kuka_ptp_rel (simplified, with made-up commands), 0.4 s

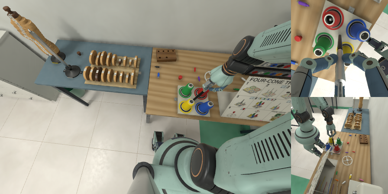R joints 14 5 129 3 38 169, 325 -85 219, 0 0 -100, -99 10 0, 10, tips 0 -12 146, 12 7 146, -11 7 146. Torso joints 267. Base. Camera 29 216 740, 36 4 -93, 11 -99 0

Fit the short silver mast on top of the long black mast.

GRIP(17.8)
SET_thumb({thumb_x 0.0, thumb_y -7.3, thumb_z 2.2})
SET_index({index_x 9.8, index_y 5.4, index_z 3.4})
SET_middle({middle_x -8.8, middle_y 6.5, middle_z 3.4})
